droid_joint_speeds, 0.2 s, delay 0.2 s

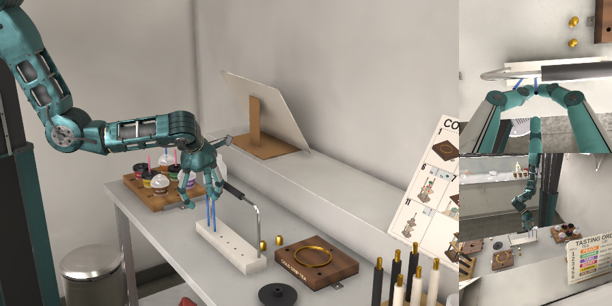R joints -32 15 84 47 -88 87, 395 310 142, 11 22 -97, 56 -82 -12, 35, tips 0 -10 153, 10 6 154, -48 28 152. Torso joints 839. Base. Camera 1189 -642 736, -57 74 -36, 80 60 -3

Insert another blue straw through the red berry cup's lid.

[-0.10, -0.38, 0.69, 0.05, -0.34, 0.09, 0.86, 0.000, 0.000, 0.000, 0.000, 0.000, 0.000, 0.000, 0.000, 0.000, 0.000, 0.000, 0.000, 0.00]
